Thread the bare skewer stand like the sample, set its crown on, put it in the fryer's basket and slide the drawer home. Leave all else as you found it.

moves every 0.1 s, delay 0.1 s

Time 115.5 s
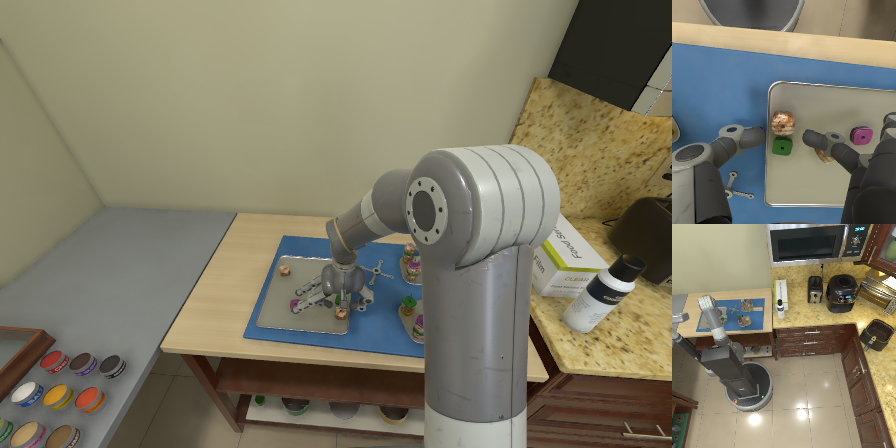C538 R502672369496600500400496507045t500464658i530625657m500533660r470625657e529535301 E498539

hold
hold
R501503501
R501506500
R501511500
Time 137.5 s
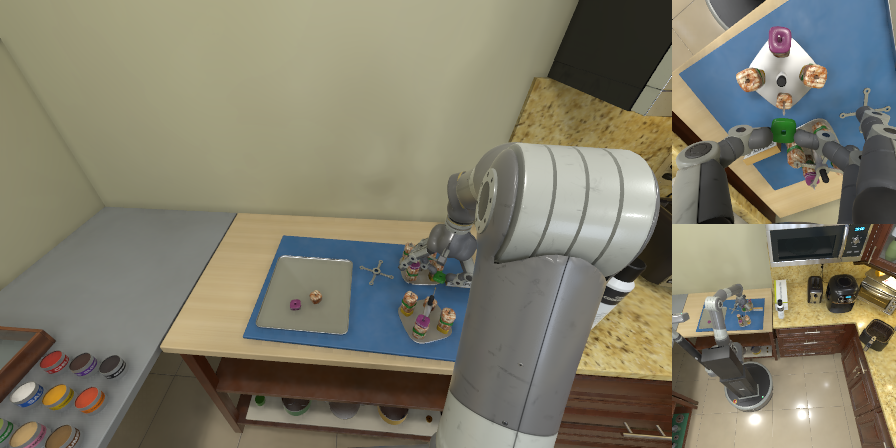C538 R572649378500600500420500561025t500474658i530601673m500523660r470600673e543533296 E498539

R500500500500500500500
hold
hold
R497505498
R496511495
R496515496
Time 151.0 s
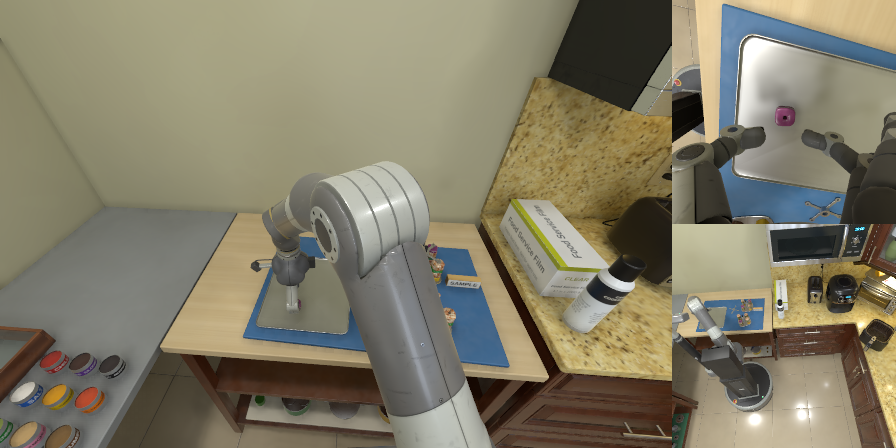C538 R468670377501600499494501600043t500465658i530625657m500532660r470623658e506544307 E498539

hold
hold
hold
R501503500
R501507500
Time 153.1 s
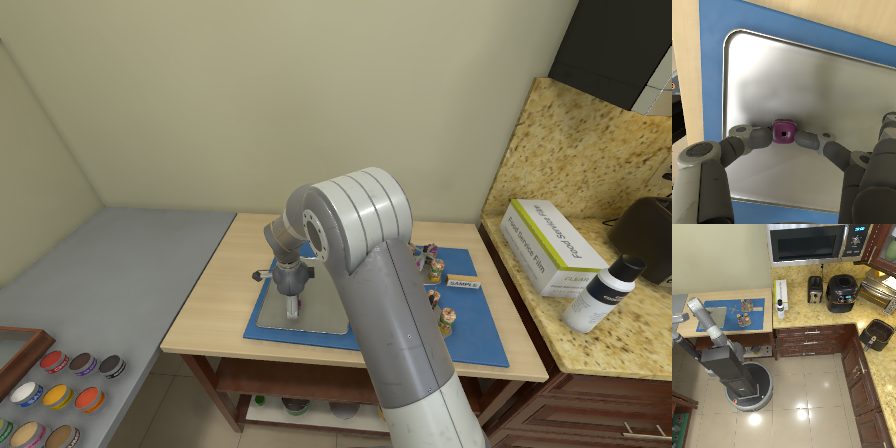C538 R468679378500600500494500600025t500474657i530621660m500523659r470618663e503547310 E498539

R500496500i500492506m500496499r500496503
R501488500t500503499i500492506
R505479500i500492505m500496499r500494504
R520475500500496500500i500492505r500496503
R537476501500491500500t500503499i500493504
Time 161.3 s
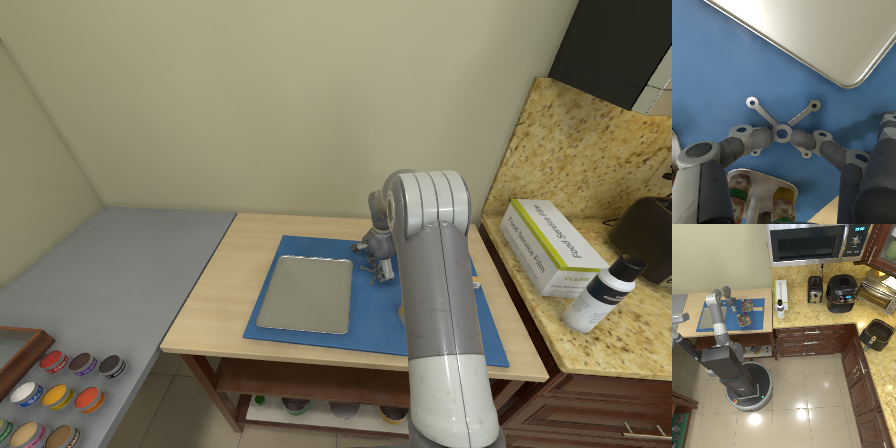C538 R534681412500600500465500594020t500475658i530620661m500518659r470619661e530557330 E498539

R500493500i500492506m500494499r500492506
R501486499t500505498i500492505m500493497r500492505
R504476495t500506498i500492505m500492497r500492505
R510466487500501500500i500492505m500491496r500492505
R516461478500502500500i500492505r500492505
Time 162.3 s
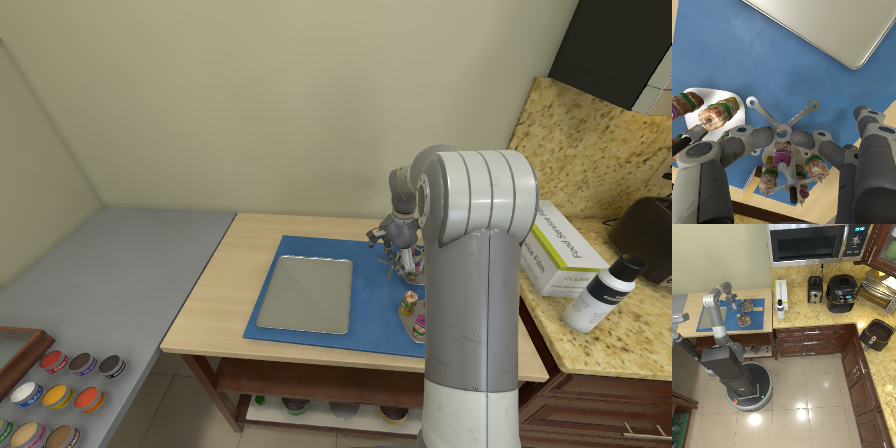C538 R544654397500600501469499595020t500475658i530599675m500518660r470599675e535539309 E498539

R525481466499504500500
R527495462499503500500
R529503460499502500500
R528505460499502500500
R523505467
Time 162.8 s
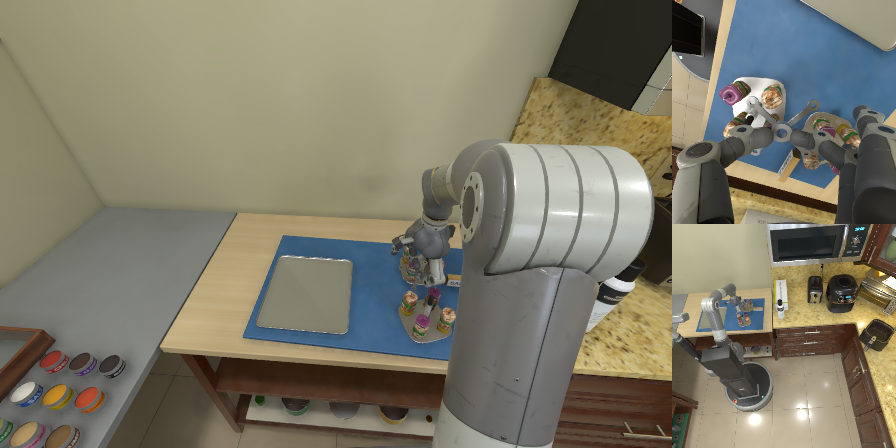C538 R560647375500600501475499597020t500475658i530598675m500518660r470598675e539530289 E498539

R516503477499501500500
R509502488
R503501495
hold
hold
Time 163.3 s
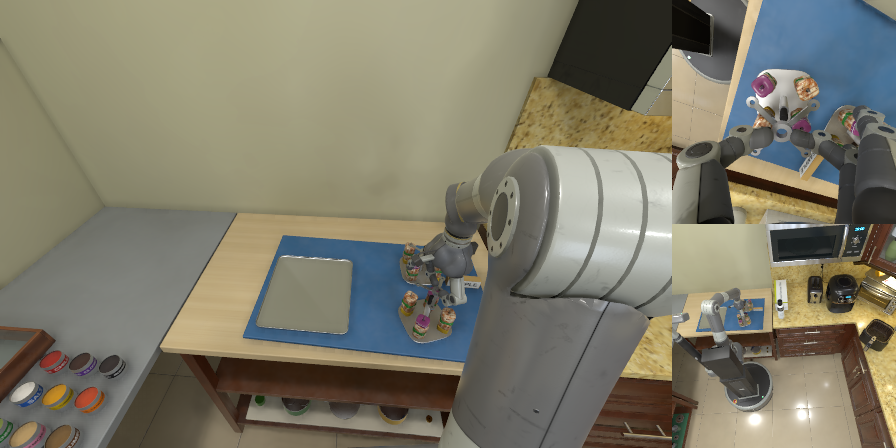C538 R566648366499600500476500597020t500475658i530598675m500518660r470598675e540528285 E498539

hold
R496503501500501500500
R492507501
R493509500
R498509500
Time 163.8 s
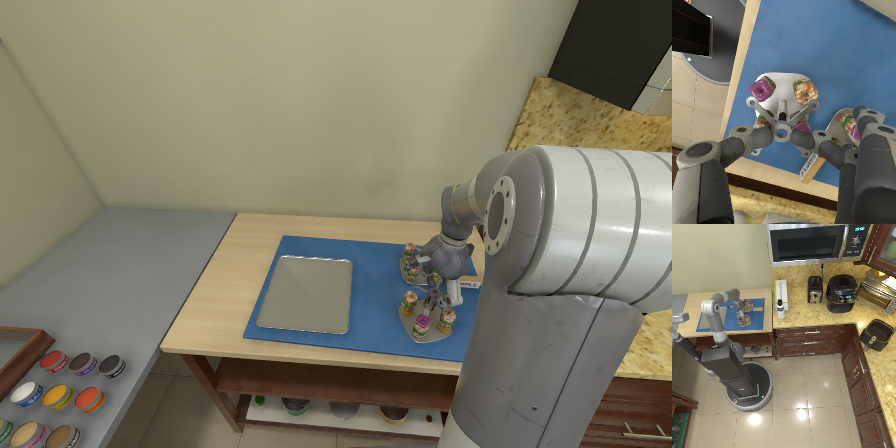C538 R563651366500600500477500597020t500475658i530598675m500518660r470598675e540529286 E498539

R500509500
R500509500
R500509500
R500509500
R500509500
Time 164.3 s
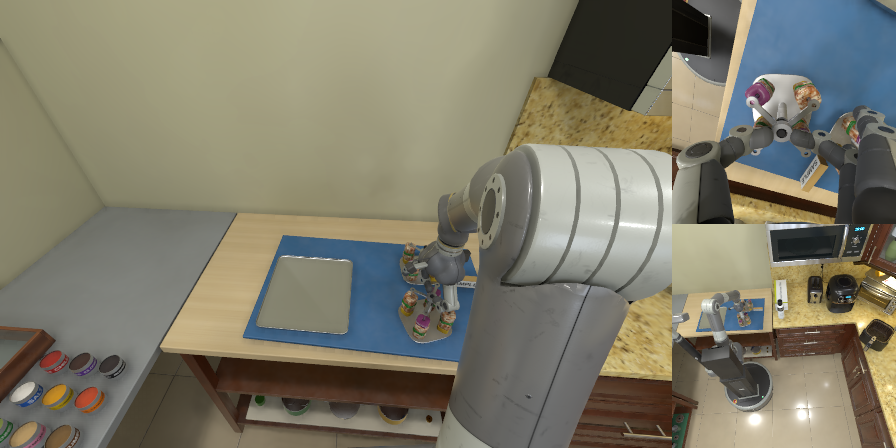C538 R563655366500600500477500597020t500475658i530598675m500518660r470598675e540530288 E498539

R500508500
R500508500
R500507500
R500504500
hold
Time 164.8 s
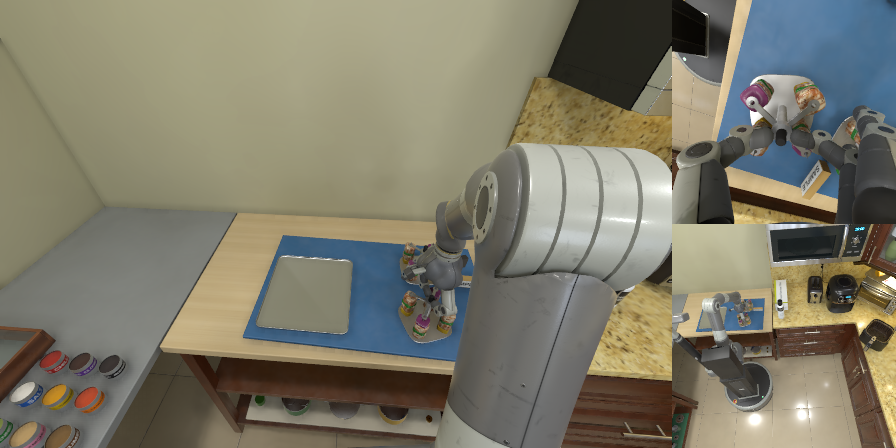C538 R563660366500600500477500597020t500475659i530598675m500518660r470598675e540531291 E498539

hold
Rt500504498m500493497
Rt500501499m500498499
Rt500499500m500501500
Rt500498500m500502500
Rt500496500m500504500
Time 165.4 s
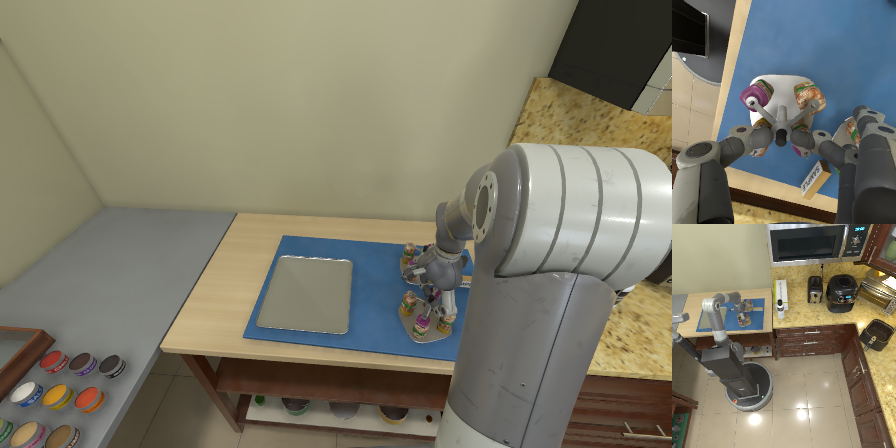C538 R563660366500600500477500597020t500475658i530598675m500518660r470598675e540531291 E498539

Rt500494500i500509495m500509500r500509495
Rt500497500i500515491r500515491
Ri500515490r500516490
Ri500513491m500502500r500514490
Ri500512490r500512490
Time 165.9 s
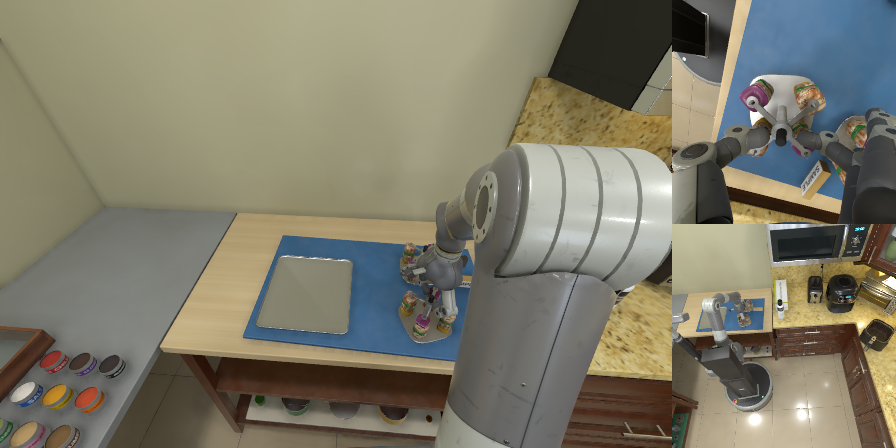C538 R563660366500600500477500597033t500470658i530613666m500527660r470614666e540531291 E498539

Ri500511492r500510492
Rr500507494
R500499500501500500500
R500498499i500502498
R500498499502500500500r500501499
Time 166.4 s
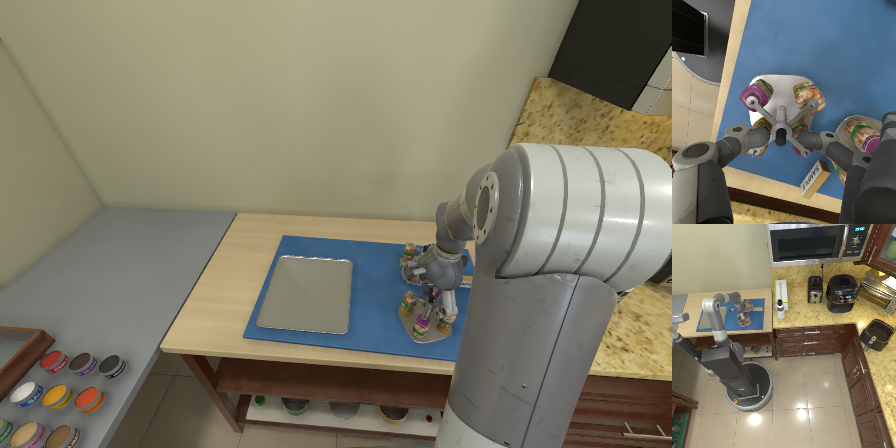C538 R563659366500600501477499597033t500470658i530624658m500527660r470624657e540530290 E498539

R501497498503500501500
R501496498503500501500
hold
R500499500501500500500
hold
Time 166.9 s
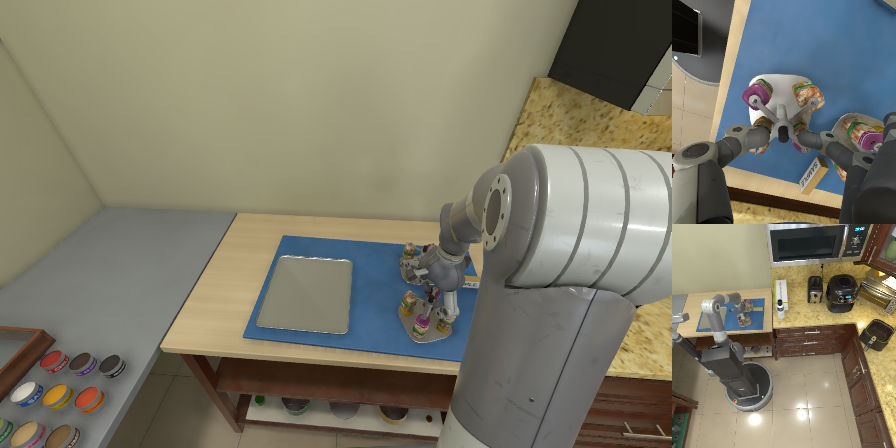C538 R564658366499600505477495597033t500470658i530625657m500527660r470624657e540529287 E498539

hold
Rt500505500m500495500
hold
Rm500495500
Rt500504500m500495500
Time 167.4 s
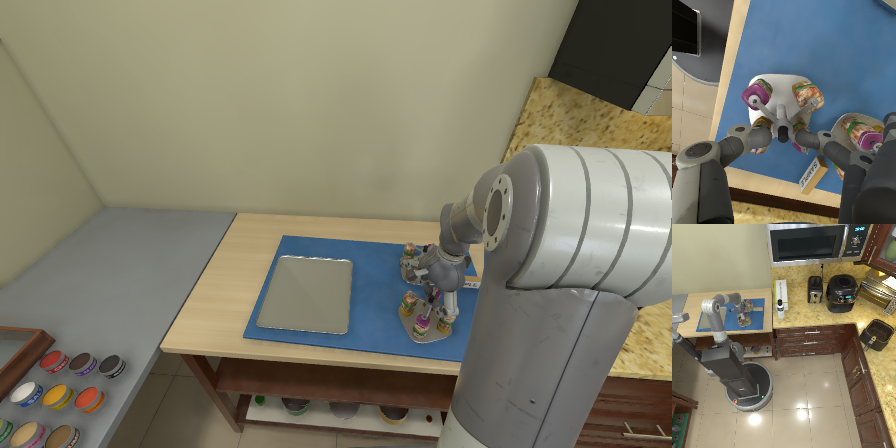C538 R564658365499600505477495597026t500474658i530625657m500523660r470624657e540529287 E498539

Rm500495500
Rt500503500m500495500
Rt500504499m500495499
Rt500504499m500495500
Rt500504499m500495500
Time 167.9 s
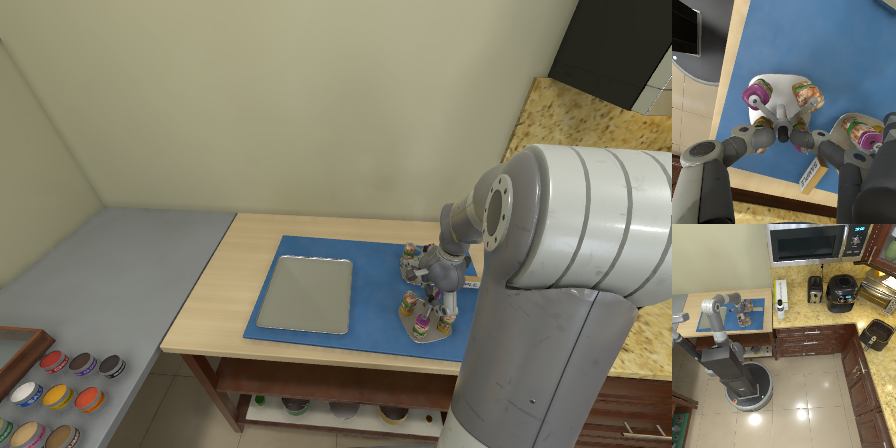C538 R564658365499600505477495597015t500478658i530625657m500517660r470624657e540529287 E498539

Rt500504500m500495500
Rt500504500m500501500
Rt500500499m500499499
Rt500504497i500497503m500490495r500497503
Rt500508494i500494505m500481489r500493506
Rt500512493i500493506m500477486
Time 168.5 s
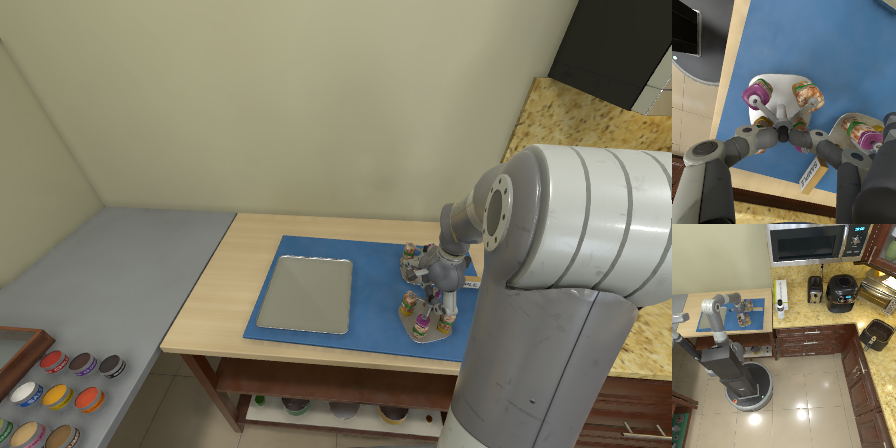C538 R564658365499600505477495597009t500481658i530624657m500514660r470624657e540529287 E498539

R500498499t500512493i500492506r500492506
R500495499t500513493i500492506m500479487r500492506
R500492499i500492506r500492506
R501488499i500492505r500492505
R502480498i500492505m500479486r500492505
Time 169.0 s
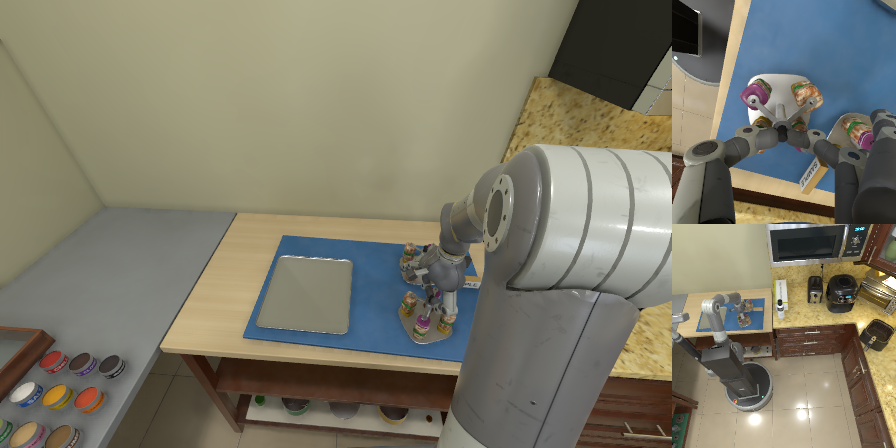C538 R563657365499600505477495597006t500482657i530613666m500512660r470613666e540529286 E498539

R504473496500499500500i500492505r500492505
R505477495500493500500i500492505r500492505
R505488495500487500500i500492505r500492504
R505494496499484500500i500492504
R506495494499483500500
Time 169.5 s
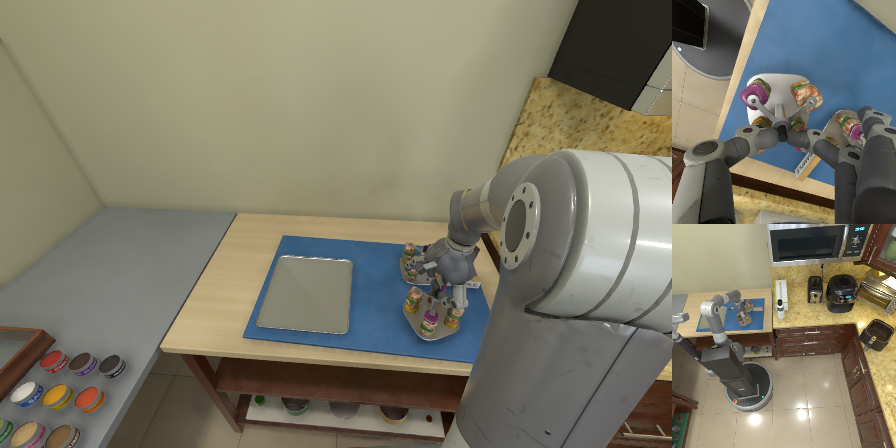C538 R566649363498600505467494594006t500482658i530602673m500512660r470601674e540527280 E498539

R507495492500483500500r500496502
R508497491500483500500i500497501
R508497491500482500500
R508497491500482500500
R509497491500483500500
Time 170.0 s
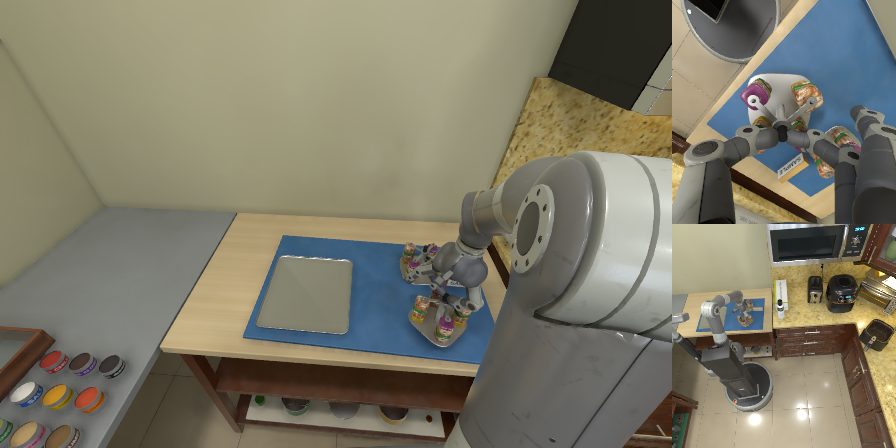C538 R570648359496600504435495576006t500482658i530595676m500512660r470595676e541527277 E498539

R509498491500483500500
R508498491499482500500
R508497491499482500500
R509497491500483500500
R509497491500483500500
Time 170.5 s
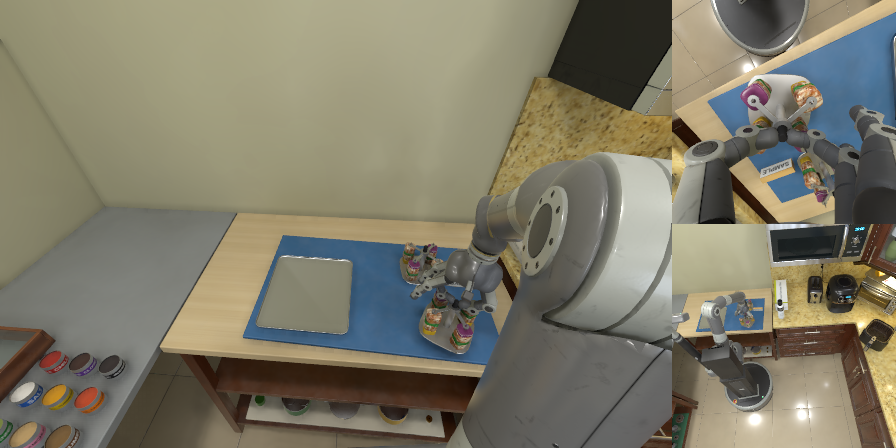C538 R574648354495600502413494549006t500482658i530594676m500512660r470595677e542527276 E498539

R508497491500482499500
R508497491500482499500
R508497491500483500500
R508497492500484500500
R507497493500487500500
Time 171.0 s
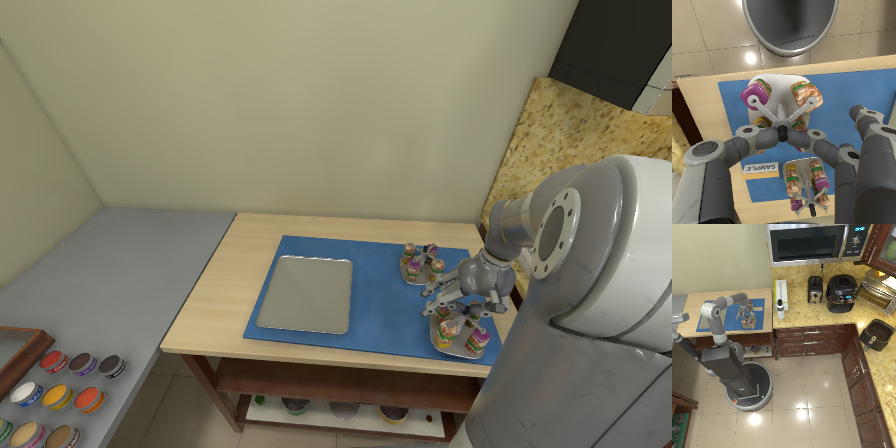C538 R579648349495600501402494521006t500482658i530594676m500512660r470595677e543526275 E498539

R505497494499489500500
R503497496499493499500
R502497498500496499500
hold
hold
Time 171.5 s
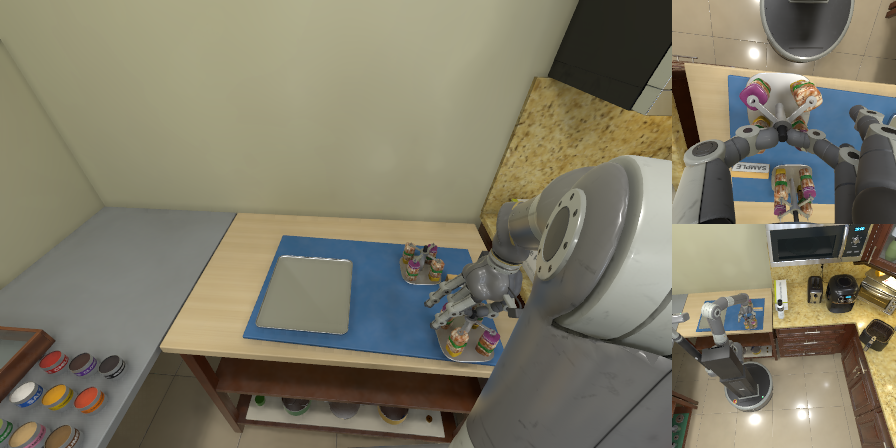C538 R581648347495600500400495503006t500482658i530594676m500512660r470594677e543526274 E498539

R500498500500500500500
hold
R500497500
R500494500e499496499
R500489500e499491499
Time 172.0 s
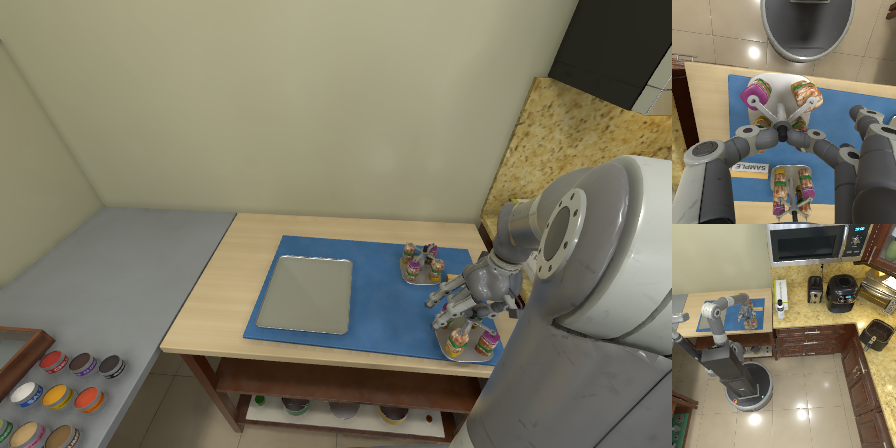C538 R581648347495600500400495502006t500482658i530594676m500512660r470594677e543526274 E498539

R499484499e500486499
R500479499e500481499
R500474500e499478498
R500470500e499478496
R500472500e499479496
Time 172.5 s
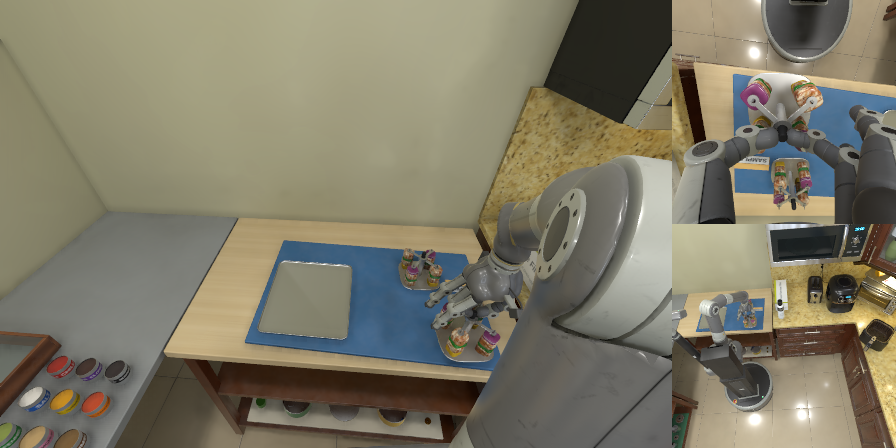C538 R581648347495600500400495502006t500482658i530594676m500512660r470594677e543526274 E498539

R500475499e499480498
R500477500e499480499
R500479500e500480500
R500478499e500480500
R500477499e500479499
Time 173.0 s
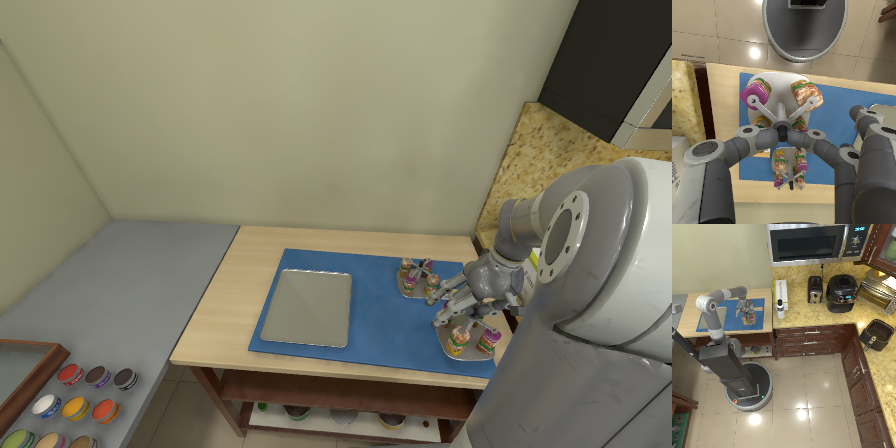C538 R581646347495600500400495502006t500482658i530594676m500512660r470594677e543526273 E498539

R500475500e500479498
R500477500e500480499
R500478500e500480499
R500478500e500480499
R500477499e499480499
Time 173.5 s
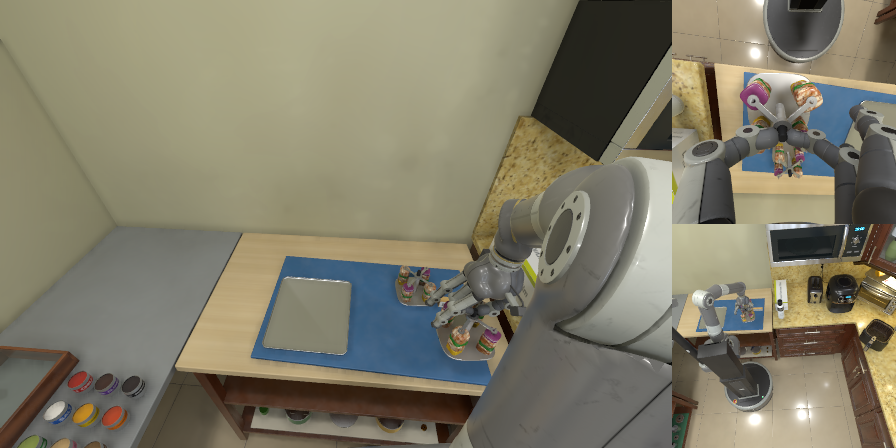C538 R581646347495600500400495502006t500482658i530594676m500512660r470594677e543526273 E498539

R499477499e499480499
R499477500e500480499
R500478500e500480500
R501477499e500479499
R500478499e500479500
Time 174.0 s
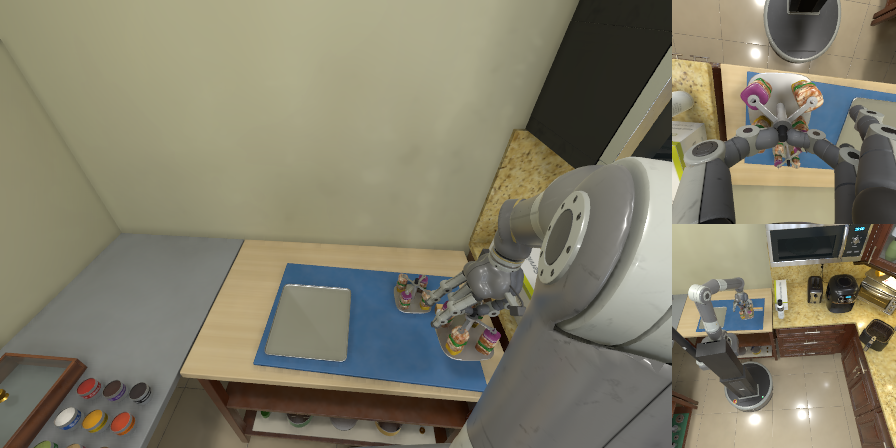C538 R581646347495600500400495502006t500482658i530594676m500512660r470594677e543526273 E498539

R500482500e500480502
R499488500e501485502
R500493500
hold
hold
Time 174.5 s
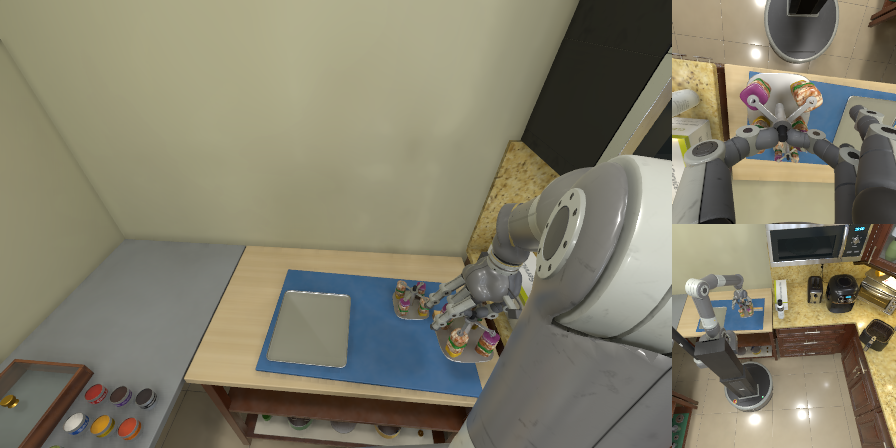C538 R581649347495600500400495502006t500482658i530594676m500512660r470594677e543526274 E498539

hold
hold
hold
B500500497
B500500492
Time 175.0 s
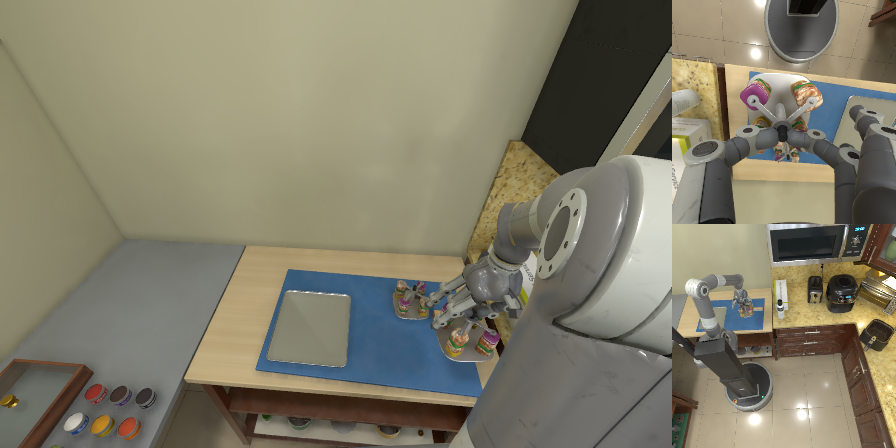C538 R581648347495600500400495502006t500482658i530594676m500512660r470594677e543526274 E498539

B500500486
B500500480
B500500474
B500500468
R500497499 B500500462
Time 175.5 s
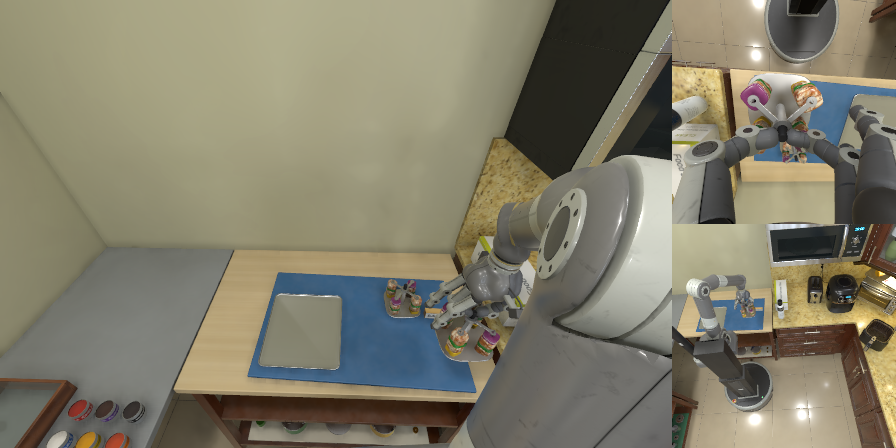C538 R581648347495600500400495502006t500482658i530594676m500512660r470594677e543526274 E498539

B500500457
R501497499 B500500452
B500500447
B500500442
B500500439
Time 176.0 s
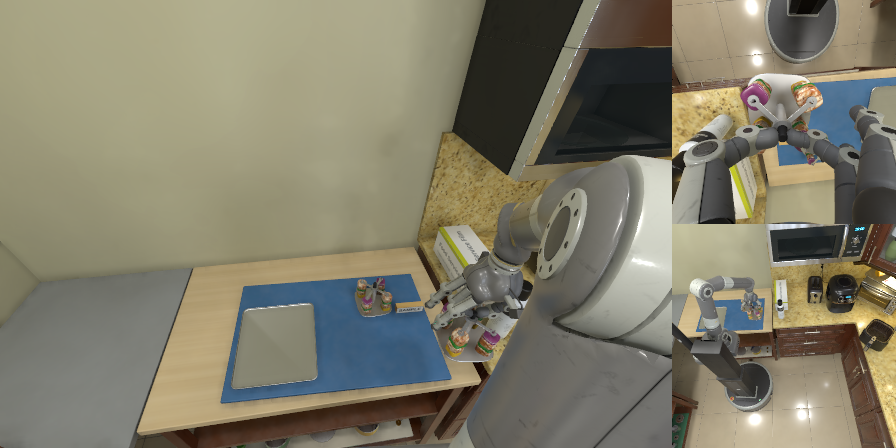C538 R581648347495600500400495502006t500482658i530594676m500512660r470594677e543526274 E498539

B499500434
B499500431
B500500427
B500500424
B500500422
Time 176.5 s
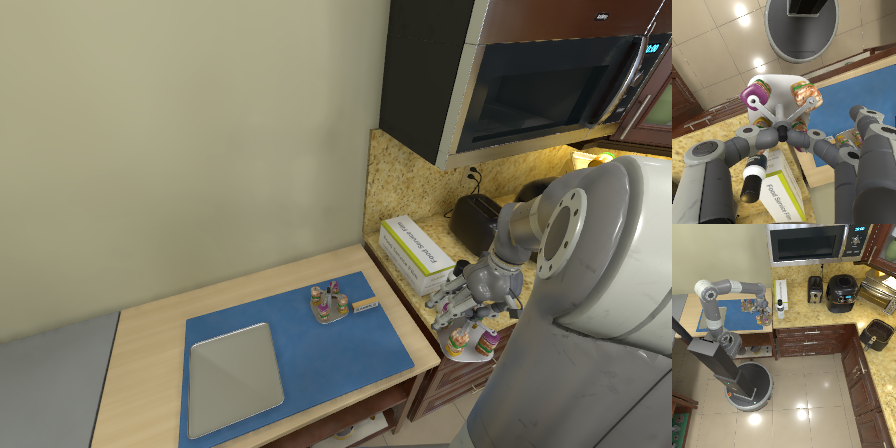C538 R581648347495600500400495502006t500482658i530594676m500512660r470594677e543526275 E498539

B500500420
B500500418
B499500417
R501497499 B499500416
B500500415
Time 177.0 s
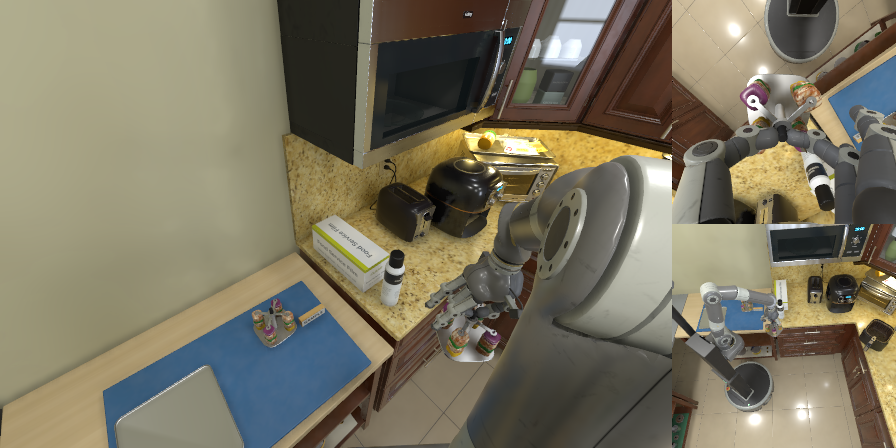C538 R581648347495600500400495502006t500482658i530594676m500512660r470594677e543526274 E498539

B500500415
B500500416
B500500417
B500500419
B499500420
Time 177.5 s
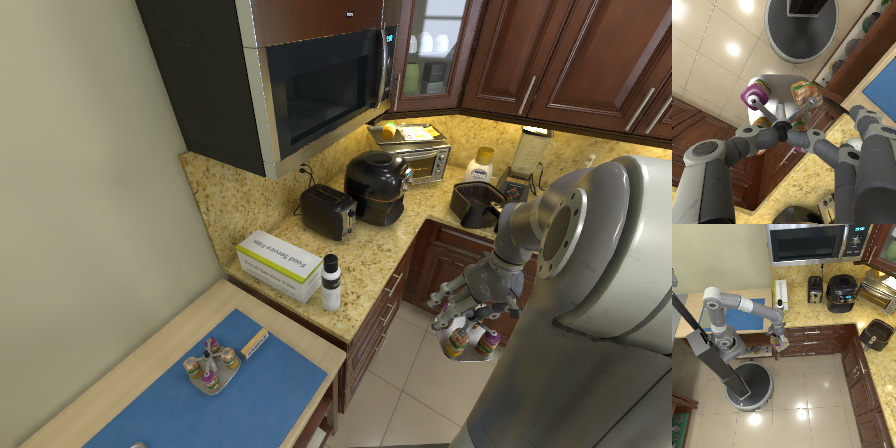C538 R582648347495600500400495502006t500482658i530594676m500512660r470594677e544526274 E498539

B499500423
B500500425
B500500428
R499497500 B500500432
B500500436
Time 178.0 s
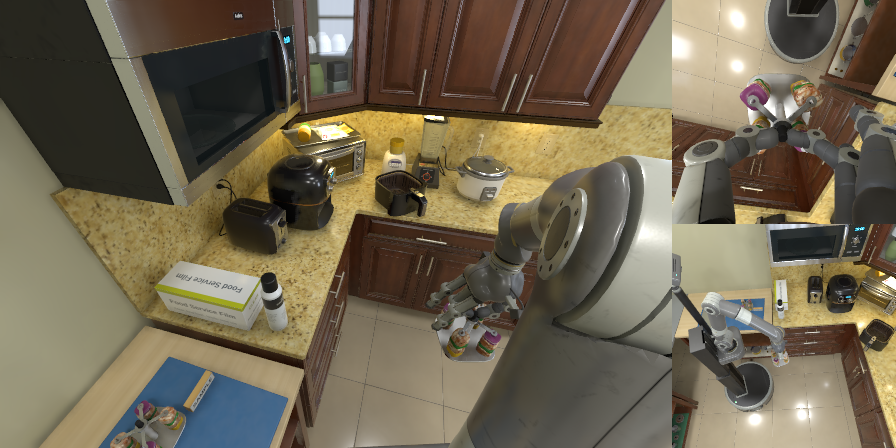C538 R582648347495600500400495502006t500482658i530594676m500512660r470594677e543526274 E498539

B500500439
B500500444
B500500449
R499497500 B500500454
B500500459
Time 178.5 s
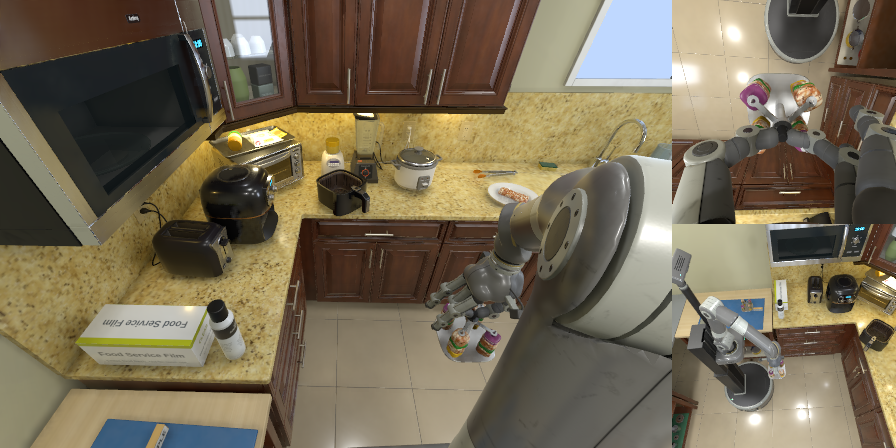C538 R581648347495600500400495502006t500482658i530594676m500512660r470594677e544526274 E498539

B500500465
B499500470
B499500476
B500500482
R499496500 B500500488
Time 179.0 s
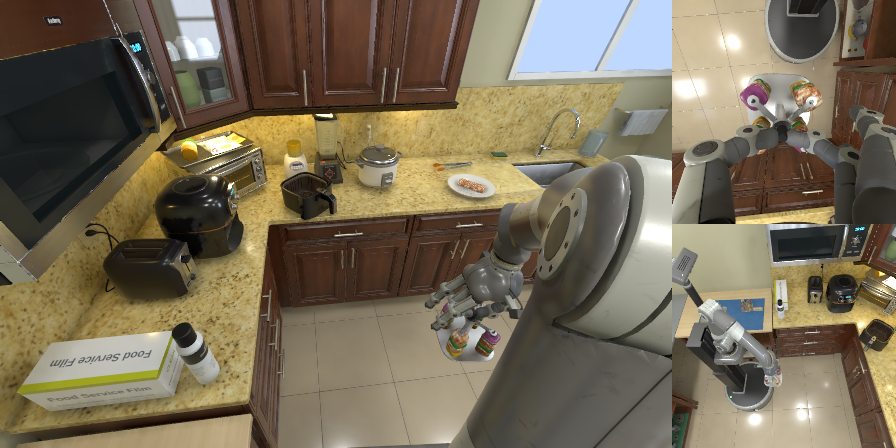C538 R581648347495600500400495502006t500482658i530594676m500512660r470594677e543526274 E498539

B500500494
R499497500
hold
hold
hold
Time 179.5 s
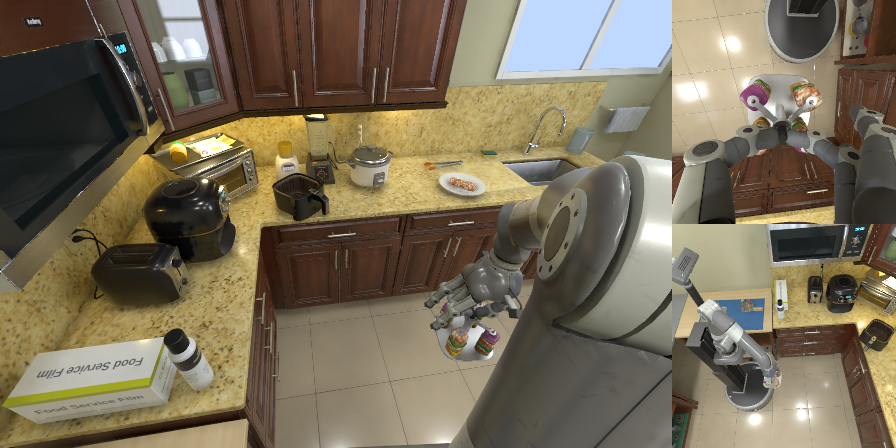C538 R581648347495600500400495502006t500482658i530594676m500512660r470594677e543526274 E498539

hold
E510504
E535513
E568526
E597537
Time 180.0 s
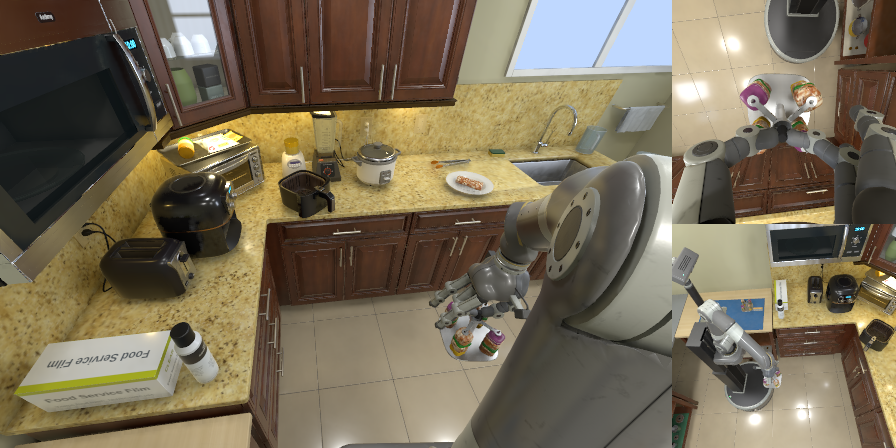C540 R590648340495600500401495510006t500482658i530594676m500512660r470594677e547526271 E502540

E613544
E611543
E590535
E556521
hold
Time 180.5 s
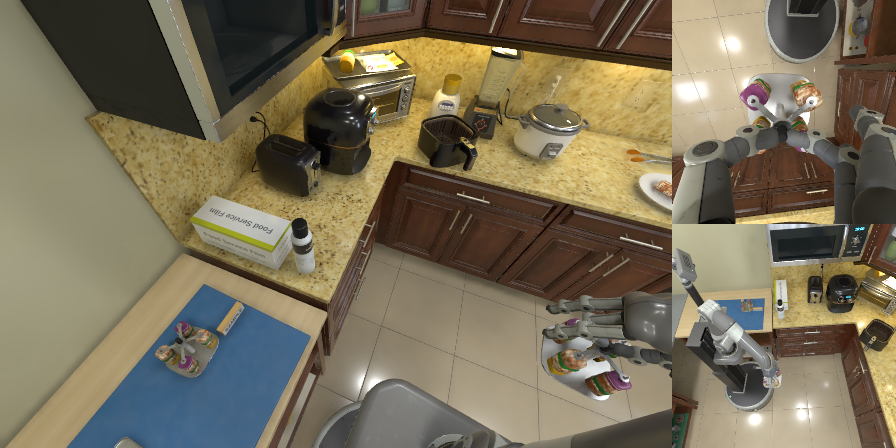C551 R634643283496600503418495557006t500482658i530594676m500512660r470594677e562521244 E532552

hold
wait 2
Rm500478485
hold
hold
B503500499
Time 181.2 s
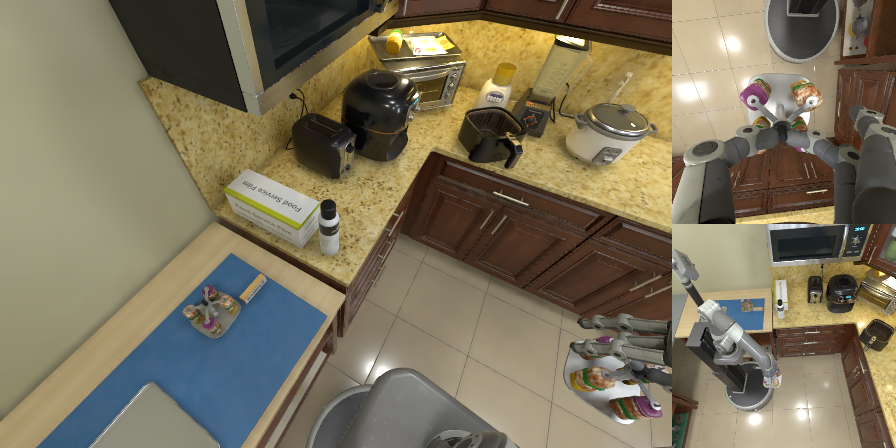C553 R638643271496600503424495565006t500482658i530594676m500512660r470594677e563521238 E537554

B510500498
B517500498
B523500497
B530500496
B536500495
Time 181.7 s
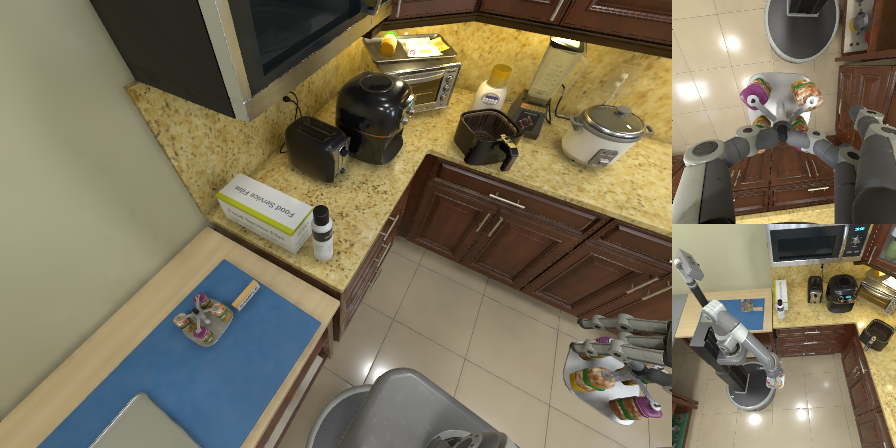C553 R638643271496600503424495565006t500482658i530594676m500512660r470594677e562521237 E537554

B542500495
B547500494
B552500493
B556500491
B560499491
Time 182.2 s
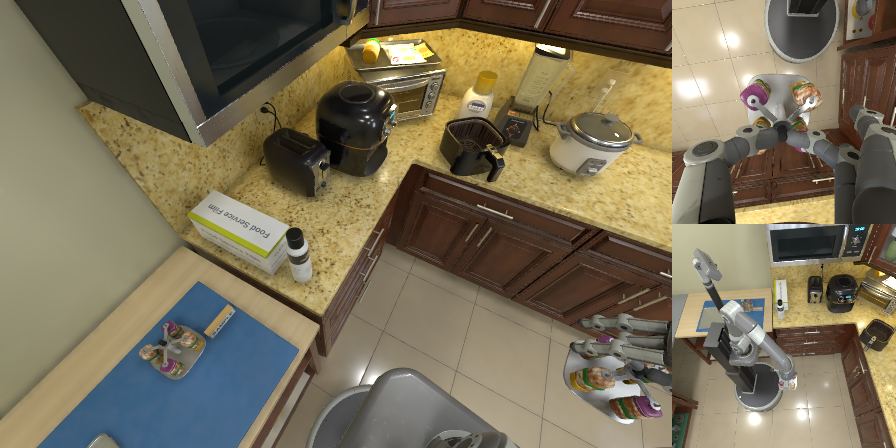C553 R638642271496600503424495565006t500482658i530594676m500512660r470594677e561521236 E537554

B564499490
B567499492
B569500492
B570499491
B572499489
